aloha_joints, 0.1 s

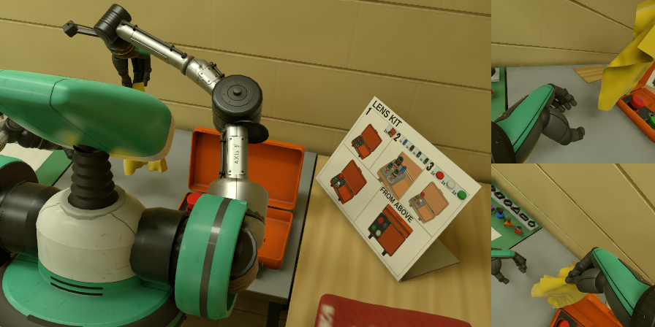R joints 124 -4 -86 65 80 -87 63, 538 151 340, -4 -1 -100, 99 12 -4, 0, tips 11 54 121, 21 43 123, 0 55 127, -12 47 122, -27 49 109. L joints 25 53 -8 90 106 -65 1, 524 267 94, -19 -76 -62, -97 24 1, 46, tips 15 -16 124, 21 -77 126, 4 -77 125, -13 -78 122, -27 -80 109. Torso joints 206. Base. Camera -478 -336 950, 78 14 -60, 21 -98 5
[0.432, 0.925, -0.143, 1.563, 1.845, -1.142, 0.025, 0.48, 0.015, -0.016, 0.124, 0.021, -0.077, 0.126, 0.004, -0.077, 0.125, -0.013, -0.078, 0.122, -0.027, -0.080, 0.109, 2.167, -0.073, -1.500, 1.136, 1.399, -1.510, 1.105, 0.00, 0.011, 0.054, 0.121, 0.021, 0.043, 0.123, 0.000, 0.055, 0.127, -0.012, 0.047, 0.122, -0.027, 0.049, 0.109, 0.206, 0.000, 0.000, 0.000]

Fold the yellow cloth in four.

[0.432, 0.925, -0.143, 1.563, 1.845, -1.142, 0.025, 0.48, 0.015, -0.016, 0.124, 0.021, -0.077, 0.126, 0.004, -0.078, 0.125, -0.013, -0.078, 0.122, -0.027, -0.080, 0.109, 2.167, -0.073, -1.500, 1.136, 1.398, -1.510, 1.105, 0.00, 0.020, 0.082, 0.103, 0.018, 0.026, 0.113, 0.005, 0.040, 0.119, -0.012, 0.046, 0.122, -0.027, 0.049, 0.109, 0.206, 0.000, 0.000, 0.000]
